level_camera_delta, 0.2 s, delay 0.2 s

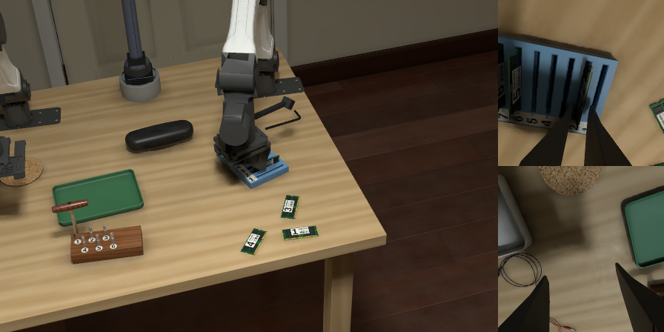R -546 1063 1282, -1 100 7, 98 -1 17, 75. L -22 1149 1383, 0 100 0, 55 0 -84, 19. Camera 1183, -3 64 77, 100 4 0

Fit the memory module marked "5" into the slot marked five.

R500500500 L499476505499500500499
